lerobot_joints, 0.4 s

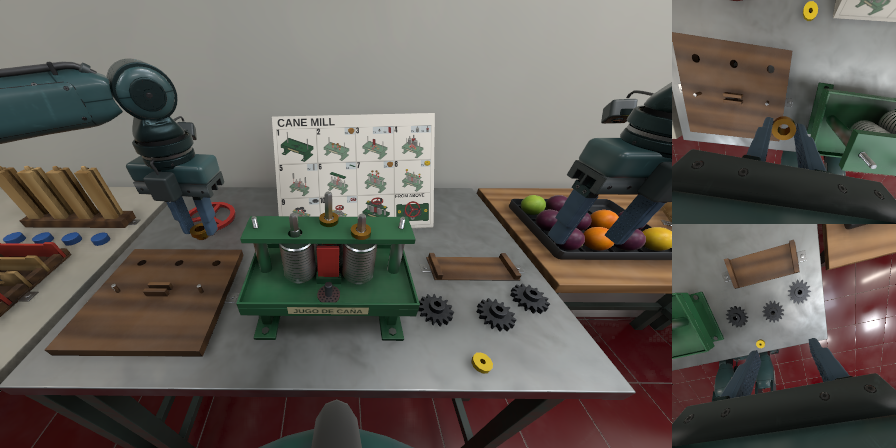R joints 110 70 -85 110 -75 110 -137, 383 -337 211, 0 0 -100, 0 -100 0, 68. L joints 115 48 -105 100 107 -91 44, 462 233 160, 0 0 -100, -10 -100 0, 31. Torso joints 292. Base. Head 0 38. Camera 116 0 433, 79 0 -61, 0 -100 0
{"right_j1.pos": 110.1, "right_j2.pos": 70.4, "right_j3.pos": -84.7, "right_j4.pos": 110.5, "right_j5.pos": -74.6, "right_j6.pos": 109.8, "right_j7.pos": -136.9, "right_grip.pos": 62, "left_j1.pos": 115.1, "left_j2.pos": 48.4, "left_j3.pos": -105.2, "left_j4.pos": 99.6, "left_j5.pos": 106.9, "left_j6.pos": -91.0, "left_j7.pos": 43.5, "left_grip.pos": 28, "t1.pos": 292.5, "forward.pos": 0.0, "left.pos": 0.0, "turn_left.pos": 0.0, "pan.pos": 0.1, "tilt.pos": 37.8}

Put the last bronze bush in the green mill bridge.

{"right_j1.pos": 110.1, "right_j2.pos": 70.4, "right_j3.pos": -84.6, "right_j4.pos": 110.4, "right_j5.pos": -74.6, "right_j6.pos": 109.9, "right_j7.pos": -136.9, "right_grip.pos": 62, "left_j1.pos": 120.8, "left_j2.pos": 37.8, "left_j3.pos": -101.4, "left_j4.pos": 94.6, "left_j5.pos": 114.8, "left_j6.pos": -95.7, "left_j7.pos": 50.0, "left_grip.pos": 0, "t1.pos": 291.9, "forward.pos": 0.0, "left.pos": 0.0, "turn_left.pos": 0.0, "pan.pos": 0.0, "tilt.pos": 37.8}
